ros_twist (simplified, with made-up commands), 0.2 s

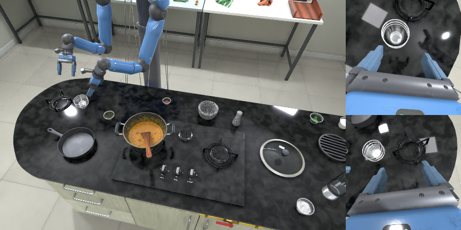R 551 -235 987, 67 24 -70, 34 -94 0, 85. L 572 -24 963, 32 -46 -83, -83 -56 -1, 94. Base. Camera 1263 911 1959, -57 -28 -77, -46 89 1

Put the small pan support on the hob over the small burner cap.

right_twist: {linear: {x: 0.000, y: 0.000, z: 0.000}, angular: {x: 0.00, y: 0.00, z: 0.00}}
right_gripper: {position: 0.085}
left_twist: {linear: {x: 0.000, y: 0.000, z: 0.000}, angular: {x: 0.00, y: 0.00, z: 0.00}}
left_gripper: {position: 0.094}
cmd_vel: {linear: {x: 0.010, y: -0.192}, angular: {z: -0.22}}
